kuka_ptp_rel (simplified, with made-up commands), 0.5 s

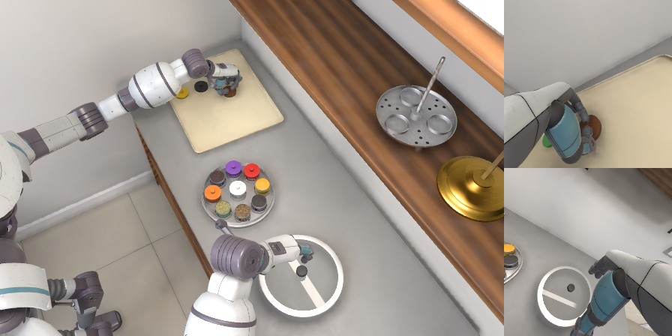R joints 88 58 -39 119 -122 93 -135, 707 -294 271, 0 0 -100, 100 0 0, 119, tips 21 -14 152, 30 130 154, 6 130 155. L joints 67 39 -14 74 29 -67 18, 898 546 15, 7 3 -100, -96 -29 -7, 1, tips 24 -40 133, 27 -70 135, 9 -54 87. Torso joints 405. Base. Camera 490 -639 1353, 21 50 -84, 92 -40 0

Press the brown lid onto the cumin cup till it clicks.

L: PTP_REL {A1 0.40, A2 0.64, A3 0.14, A4 5.34, A5 0.72, A6 -4.70, A7 0.91}
L: GRIP(0.0)
L: SET_middle({middle_x 0.0, middle_y 0.1, middle_z -5.4})
